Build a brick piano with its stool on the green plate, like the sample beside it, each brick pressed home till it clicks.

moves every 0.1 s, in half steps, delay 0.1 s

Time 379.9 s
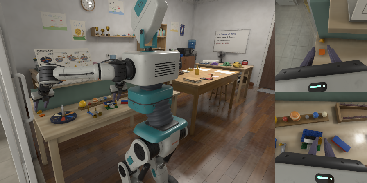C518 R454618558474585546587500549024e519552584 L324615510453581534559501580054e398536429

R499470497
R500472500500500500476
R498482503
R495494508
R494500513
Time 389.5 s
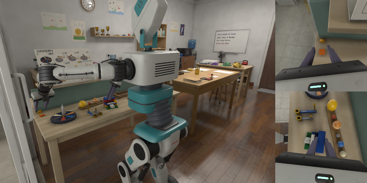C518 R439615558459588478452500588031e537545596 L324615510453581534559501580054e398536429

R501506498
R502506497
R502504497
R503506499
R502516501498500499500
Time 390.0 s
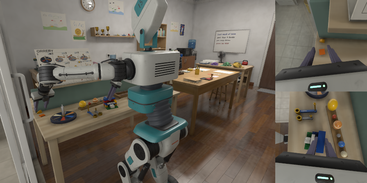C518 R439616558459588478452499588031e537545596 L324615510453581534559501580054e398536429

R503522502499500497500
R503524502
hold
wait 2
R502512501501500498500
R500502500500500500511
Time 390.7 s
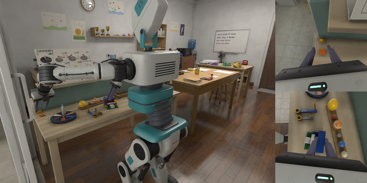C518 R439616558459588477452500588031e538546596 L324615510453581534559501580054e398536430

R500500500
hold
hold
hold
hold
R502480501
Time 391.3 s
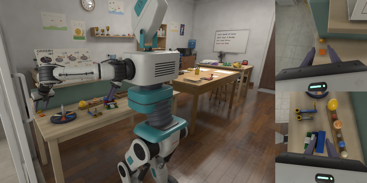C518 R439616558459588477452500588042e538546596 L324615510453581534559501580054e398536429

R502464501
R497470498
R492490495500500500466e488488497
R486500493
R484502492
